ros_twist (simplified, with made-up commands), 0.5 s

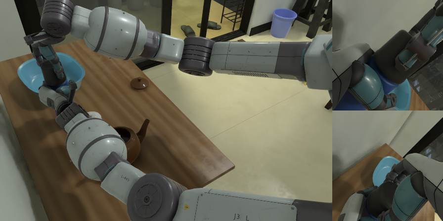R 991 -305 945, -3 2 -100, 83 -55 -4, 65, tips 16 9 153, 33 93 154, 8 94 154. L 990 -345 851, 13 -96 -24, -99 -14 3, 25, tips 22 -26 151, 29 -79 152, 6 -64 153. Camera 454 429 1549, 12 -71 -69, -98 -20 4

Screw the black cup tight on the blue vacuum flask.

right_twist: {linear: {x: 0.000, y: 0.001, z: 0.003}, angular: {x: 0.00, y: 0.00, z: 0.00}}
right_gripper: {position: 0.069}
right_thumb: {thumb_x: -0.008, thumb_y: -0.060, thumb_z: 0.005}
right_index: {index_x: 0.000, index_y: 0.017, index_z: 0.003}
right_middle: {middle_x: 0.001, middle_y: 0.020, middle_z: 0.004}
left_twist: {linear: {x: 0.000, y: 0.001, z: 0.000}, angular: {x: 0.00, y: 0.00, z: 0.00}}
left_gripper: {position: 0.012}
left_thumb: {thumb_x: -0.002, thumb_y: 0.036, thumb_z: 0.005}
left_index: {index_x: 0.000, index_y: -0.021, index_z: 0.004}
left_middle: {middle_x: -0.001, middle_y: -0.016, middle_z: 0.006}
